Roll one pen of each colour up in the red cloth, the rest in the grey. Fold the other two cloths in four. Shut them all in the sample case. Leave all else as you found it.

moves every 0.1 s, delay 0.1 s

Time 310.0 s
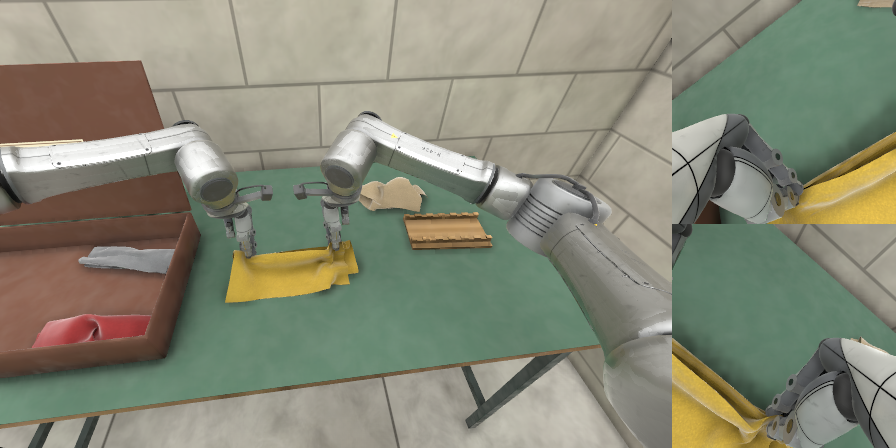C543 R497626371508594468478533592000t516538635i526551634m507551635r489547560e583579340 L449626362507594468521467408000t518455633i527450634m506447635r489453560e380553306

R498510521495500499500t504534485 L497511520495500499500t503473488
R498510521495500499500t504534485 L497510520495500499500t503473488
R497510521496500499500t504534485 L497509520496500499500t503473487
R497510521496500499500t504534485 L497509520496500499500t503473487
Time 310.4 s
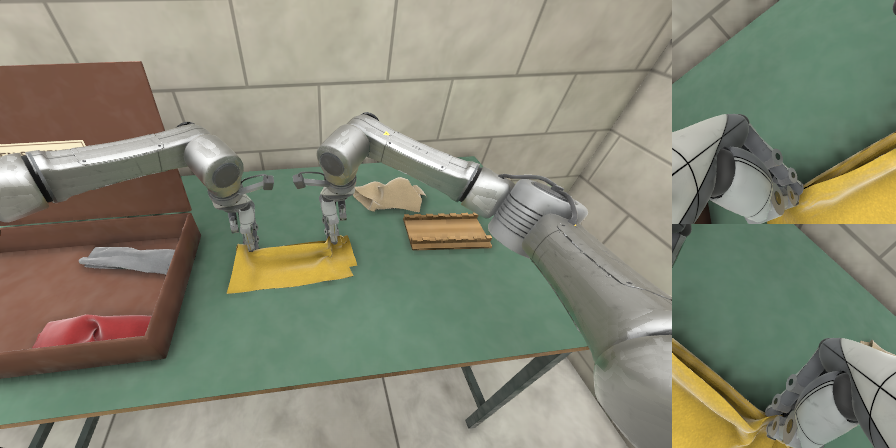C543 R496630379509591460479541589000t516538635i526551634m507551635r489547560e577581341 L448631370509591460520459411000t518455634i527450634m506447635r489453560e384557310

R498509520497500499500t504534486 L497508520497500499500t503473487
R498507518498500500500t504534486 L498507518498500499500t503473487
R498505515498500500500t504534485 L498506514498500500500t503473487
R498504511t504534485 L498504510t503473487
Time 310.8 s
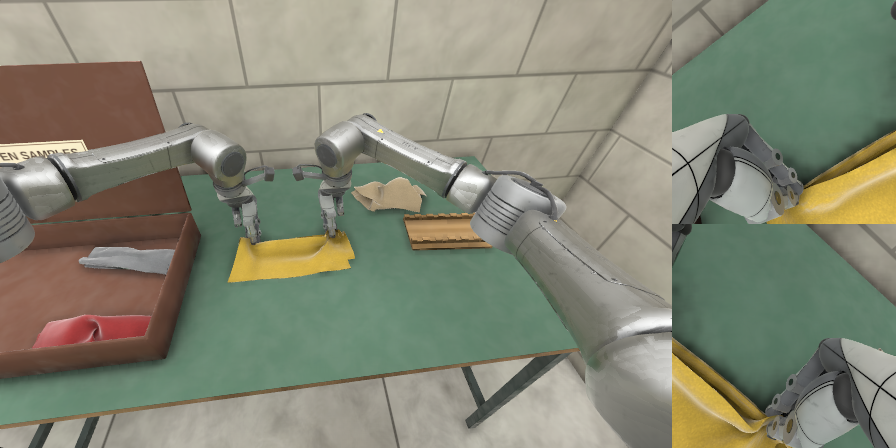C543 R494634387510589455480546586000t516538635i526551634m507551635r489547560e569580342 L447634378510589455519454413000t518455634i527450634m506447635r489453560e390560313

R499503507t504534485 L499503507500500500500t503473487
Rt504534485 Lt503473487
Rt504534485 Lt503473487
Rt504534485 Lt503473487
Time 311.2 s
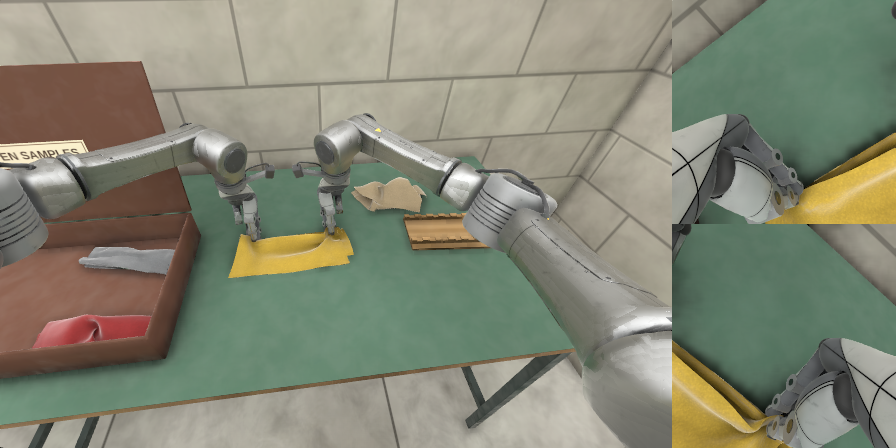C543 R494635390511588454480547586000t516538635i526551634m507551635r489547560e566579343 L446635381510588454519453414000t518455634i527450634m506447635r489453560e393562315

Rt504534486 Lt503473487
R500500500t504532486i495488494m498487492 Lt503475488i494512494m499514492
R500500502503500500500t502520492i498498498m499498496r500498503 L500500501503500501500t501488494i497502499m500503496r500502503
R500499503505499501500t499499498i500514502m500515501r500497507 L500500503505500501500t498508499i499485501m501486500r500503507
R500499503506499502500t498487499i499520501m500519500r500499508 L500500504506500501500t497520501i498476501m500478500r499501508
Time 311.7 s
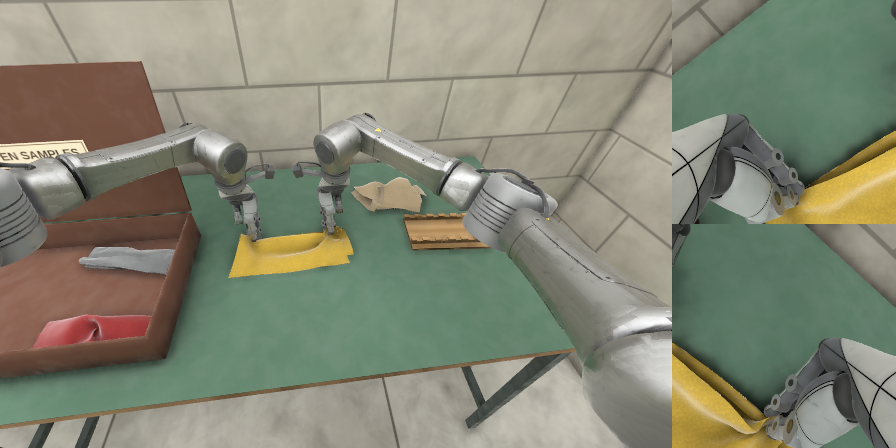C543 R493635390511589456480545587000t516538635i528550634m507552635r489546561e566579343 L446635381510589456520455413000t518455633i528450634m506447635r489454561e392561315

R500500504506500501500t497483501i499518500m500517500r500498507 L499500504506501501500t496524502i499477500m500479500r500502507
R500500504506500501500t498487501i499515500m500514500r500499505 L500499504507500501500t497515501m500488500r500501505
R499500503506500501500t499496500m500507500 L500499503506500501500t499504500m500496500
R500500503506500502500i500504500 L500500503506500501500
